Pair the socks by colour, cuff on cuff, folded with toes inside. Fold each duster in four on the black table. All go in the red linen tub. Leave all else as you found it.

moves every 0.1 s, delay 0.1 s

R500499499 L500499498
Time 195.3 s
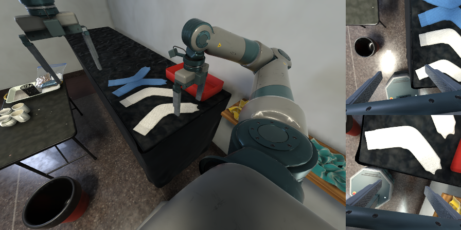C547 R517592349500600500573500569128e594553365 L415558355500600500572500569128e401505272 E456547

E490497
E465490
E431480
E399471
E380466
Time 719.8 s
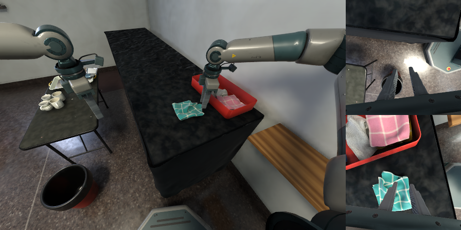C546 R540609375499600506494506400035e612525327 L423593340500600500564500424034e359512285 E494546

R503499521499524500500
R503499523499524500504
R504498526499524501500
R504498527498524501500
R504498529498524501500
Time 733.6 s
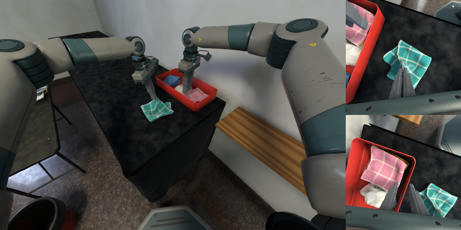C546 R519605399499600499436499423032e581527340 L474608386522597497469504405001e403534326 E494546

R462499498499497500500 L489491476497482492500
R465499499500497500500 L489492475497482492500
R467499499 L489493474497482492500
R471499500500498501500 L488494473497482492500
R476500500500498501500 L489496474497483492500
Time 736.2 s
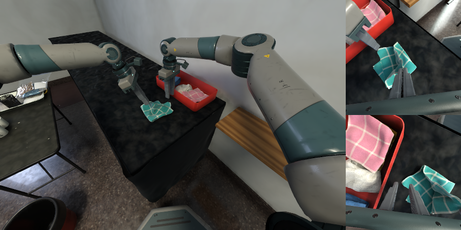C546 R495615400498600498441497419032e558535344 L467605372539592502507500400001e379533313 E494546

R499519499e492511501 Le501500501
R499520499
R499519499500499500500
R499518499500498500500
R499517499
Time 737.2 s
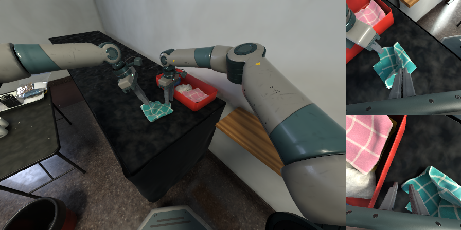C546 R495628401499600497443497418032e556542345 L467605372539592502507500400001e379532313 E494546

hold
hold
R501501499500500500496
hold
R500501499500500500495
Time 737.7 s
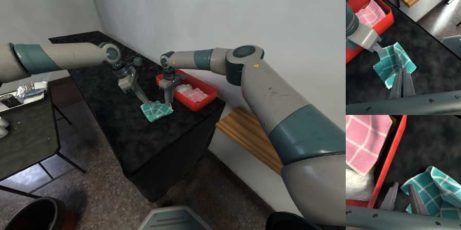C546 R495630401498600497443497418032e556543345 L467605372539592502507500400001e379533313 E494546

R500501498
R500501497501500500493
R499501496
R499501496501500500496
R498501495
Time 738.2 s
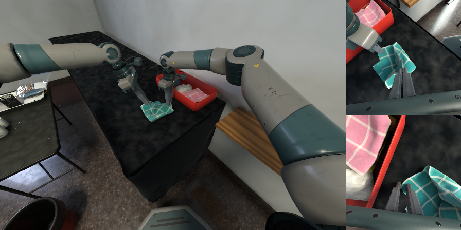C546 R494630400498600498443497418017e556543345 L467605372539592502507500400001e379533313 E494546

R498501495500500500496
R498501494
R498502494500500500497
R498502494
R498502495500500500504
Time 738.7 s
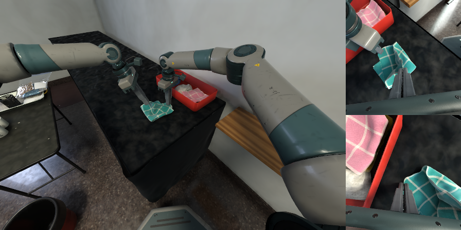C546 R493630399498600498443497418003e557542345 L467605372539592502507500400001e379533313 E494546

hold
hold
hold
R499502497499500500495
hold
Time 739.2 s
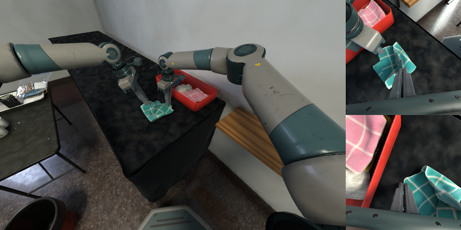C546 R493630398499600498443498418004e557542345 L467605372539592502507500400001e379533313 E494546

R499502497
hold
hold
hold
R500502497
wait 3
R500494497499506500500 L499497495501499500500
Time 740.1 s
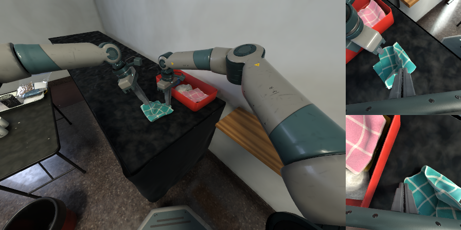C546 R493630398499600498443497418002e556542345 L467605372539592502507500400001e379533313 E494546

R501487496498513499500 L498495491502498500500
R502480496497519498500 L496492488503497500500
R503475496497522497500 L496490487503496500500
R504474496497523497500 L495489488502496500500
R504474496497523497500 L495489488502496500500
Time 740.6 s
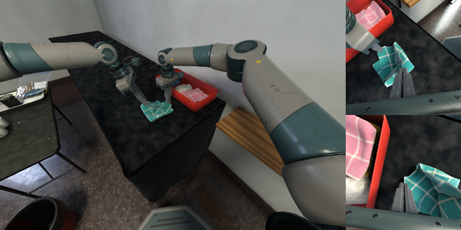C546 R493624397500600495428496430002e556540344 L466603369539592506510503401001e376531310 E494546

R505474496497523497500 L495489489502497501500e492491491
R505474495497523497500 L495488489502497501500e493489491
R506473495497523497500 L495487490502496501500
R506473494497523497500 L495487490502496500500
R507473494497523497500 L495486492503496500500
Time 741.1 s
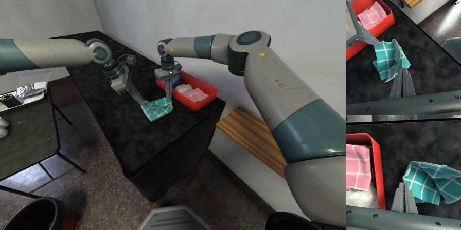C546 R494615396501600491412497453002e555534343 L464599365538592510514505401001e372527306 E494546

R506472494497523497500 L495486492
R507472494497523497500 L495485493502497500500
R507472493496523498500 L496484494502497501500
R508471493496523500500 L495484494502497501500
R508471493496523502500 L495484495502497500500
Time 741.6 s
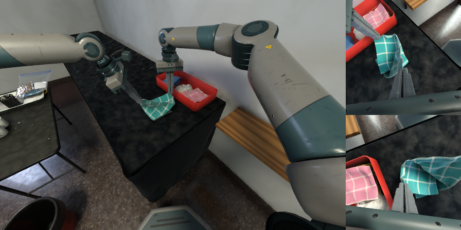C546 R497604394502599486401499485002e555528342 L462593362537592515519508402001e369524302 E494546

R509471493496524504500 L494482495502498500500
R510470493496524505500 L493481496e495493492
R511470493496524506500 L493480497501499500500e496491492
R513469493496524506500 L492480497501499500500
R514468493496524506500e528484493 L492479498501498500500
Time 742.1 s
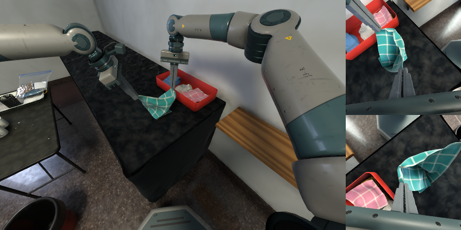C546 R500593392491598482402494517002e563523341 L459587361537591518522510403001e366520298 E494546

R514468492496524506500 L492478499502498500500
R515467492496524506500 L492477499
R515468491496524506500 L492477500
R515468491495524506500 L493477500501499500500
R514469491495524506500 L493476501501498500500
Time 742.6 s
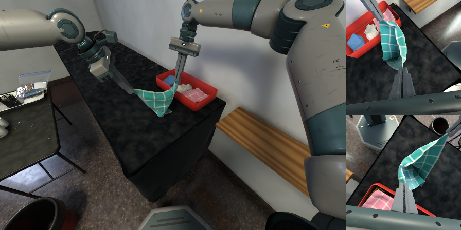C546 R505582389479596482411489545002e576515337 L456579361537591520523512404001e364517295 E494546

R513469490495523505500 L494476501502498500500
R512470490496523505500 L495476502e500491495
R512470489497522505500 L496477501502500499500e501491496
R511472489499521504500 L498476502
R511472489499520504500 L498476502501501499500
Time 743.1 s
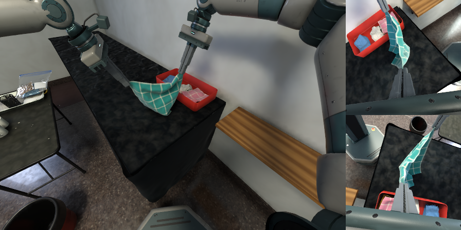C546 R510569386466593487433486573002e589509332 L453569362537590522525514404001e363514292 E494546

R510472489500519503500 L499475502501502499500
R510473489500519503500 L499475502
R509473488500519503500 L499474502502502500500
R509473487500519503500 L499474502502502500500
R509473486499519504500 L500474502502502500500
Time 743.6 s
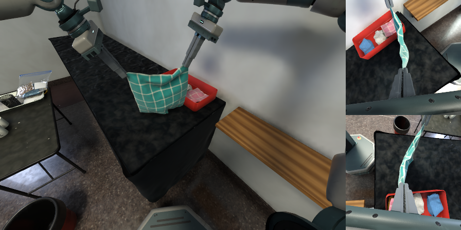C546 R514559382460591496455484588002e599502324 L452560363538590523523515404001e364511291 E494546

R509473486499519503500 L500474503502502499500
R508474486500519503500 L500474503501502499500e506491501
R508474486500519503500 L501473503501502499500
R507475485500519503500e515480475 L501472503502502500500
R508475484500519503500 L502472503502502500500
